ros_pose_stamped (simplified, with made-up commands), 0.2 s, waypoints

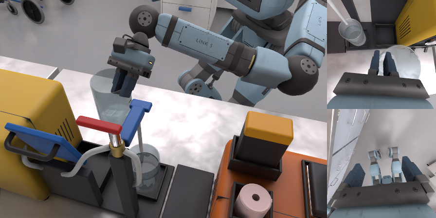R 510 -31 1134, 0 0 -100, 0 -100 0, 94. L 783 363 1090, 59 39 -71, 54 -84 0, 14. Camera 913 823 1520, -32 -61 -73, -88 47 0
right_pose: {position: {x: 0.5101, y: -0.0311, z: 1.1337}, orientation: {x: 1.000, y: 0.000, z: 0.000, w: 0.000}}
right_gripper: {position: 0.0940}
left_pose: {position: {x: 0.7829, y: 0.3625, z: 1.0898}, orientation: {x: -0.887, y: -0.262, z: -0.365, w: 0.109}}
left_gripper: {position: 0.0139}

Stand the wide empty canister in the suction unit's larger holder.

right_pose: {position: {x: 0.5104, y: -0.0313, z: 1.1343}, orientation: {x: 1.000, y: 0.000, z: 0.000, w: 0.000}}
left_pose: {position: {x: 0.8202, y: 0.3935, z: 1.0850}, orientation: {x: -0.881, y: -0.281, z: -0.362, w: 0.117}}
left_gripper: {position: 0.0070}
